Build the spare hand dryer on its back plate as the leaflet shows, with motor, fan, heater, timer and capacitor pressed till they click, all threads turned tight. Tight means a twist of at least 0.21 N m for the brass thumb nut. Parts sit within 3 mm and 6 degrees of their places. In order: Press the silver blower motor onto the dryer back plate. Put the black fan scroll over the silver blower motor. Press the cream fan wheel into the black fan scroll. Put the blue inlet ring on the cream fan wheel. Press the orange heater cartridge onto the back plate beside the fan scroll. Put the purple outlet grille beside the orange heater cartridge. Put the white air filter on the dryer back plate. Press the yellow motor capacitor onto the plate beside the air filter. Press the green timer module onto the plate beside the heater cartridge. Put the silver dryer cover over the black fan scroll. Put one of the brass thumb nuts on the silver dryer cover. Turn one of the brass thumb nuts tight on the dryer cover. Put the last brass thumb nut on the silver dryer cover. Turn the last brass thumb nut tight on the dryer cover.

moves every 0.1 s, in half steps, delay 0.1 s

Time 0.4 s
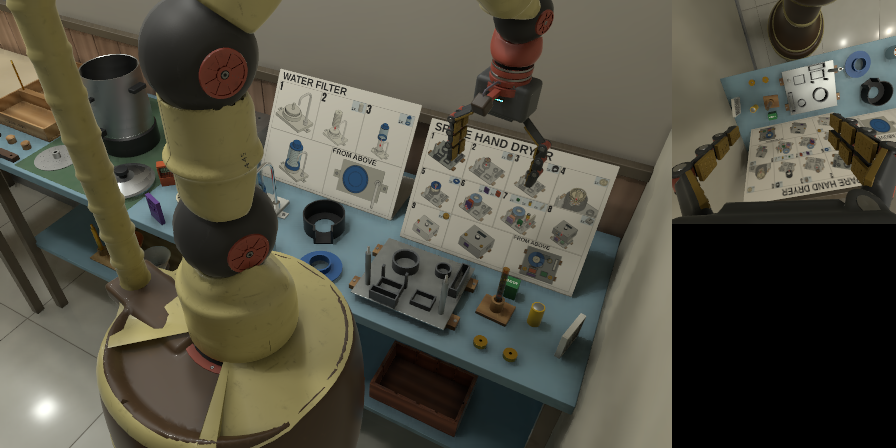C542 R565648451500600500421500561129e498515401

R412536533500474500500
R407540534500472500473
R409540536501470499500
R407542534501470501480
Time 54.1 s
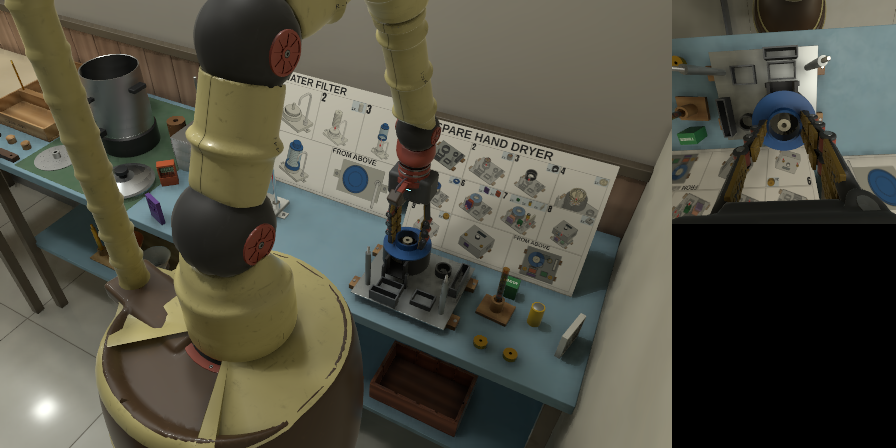C542 R539710476500600500414500550053e511547438

hold
R499498496
hold
hold
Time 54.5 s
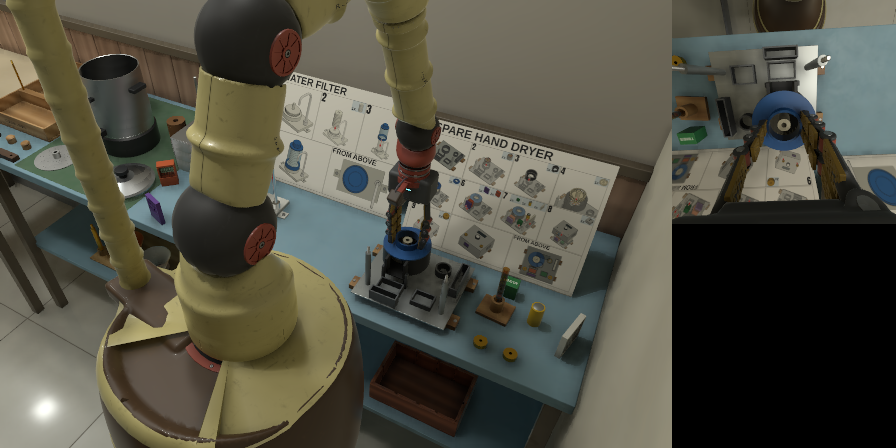C542 R539710476500600500414500550053e511547438

R500496497500500500510
R500496497
hold
hold
hold
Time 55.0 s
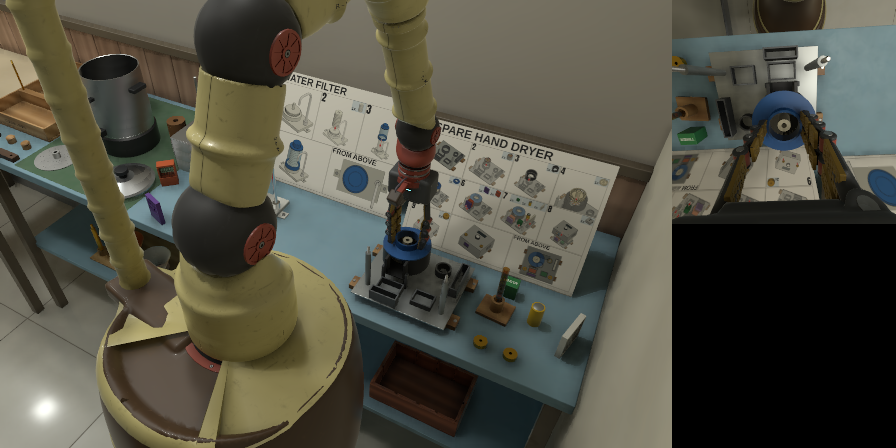C542 R539710476500600500414500550058e511547438

hold
hold
hold
R500474497
R497450497
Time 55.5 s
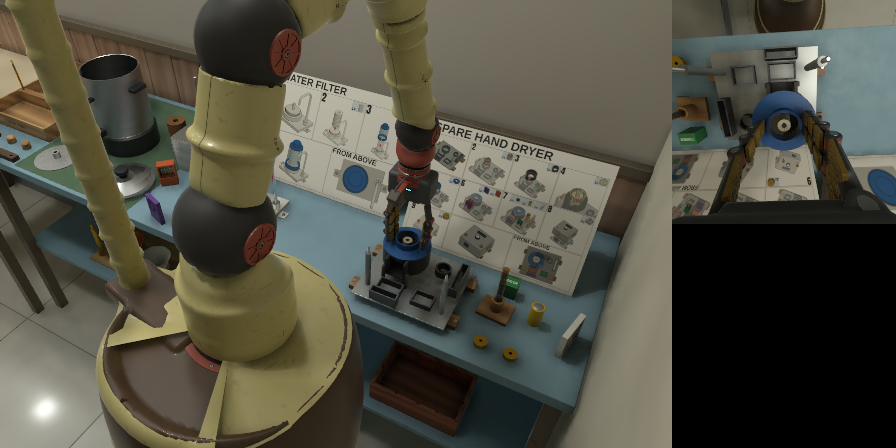C542 R539710476500600500414500550063e510546437

R483436502500498500500
R463442506500496500500
R435464518500494500500
R411486523499492501500
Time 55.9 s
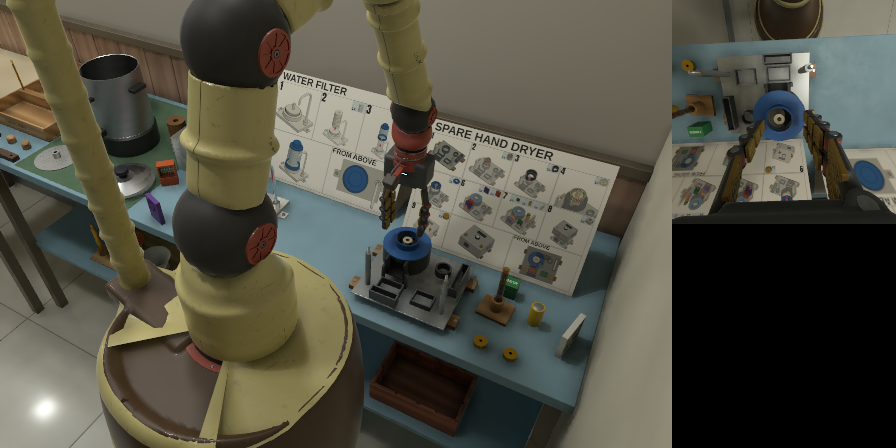C542 R533698477500600501413500549063e502537434

R399498528499490501500
R396498528500490500500
R397498525501490501500
R398496524501490501500
